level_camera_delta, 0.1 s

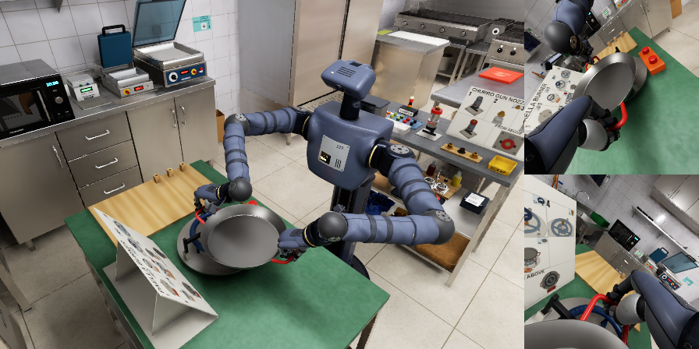R -198 776 855, -27 95 16, -79 -31 53, 0, tips 16 41 124, 23 51 126, 7 47 123, -10 43 56, -22 41 51. L 103 775 655, -1 100 -1, 83 0 -56, 0, tips 16 -40 124, 24 -50 126, 6 -47 124, -10 -43 56, -22 -42 51. Base. Camera 1819, 1 59 81, 100 -2 0

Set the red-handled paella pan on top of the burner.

R501498500500500500500t501516493i497490496m499495497r500500500l500500500 L501498501500500500500t502484494i497510496m500505497r500500500l500500500 B500500438
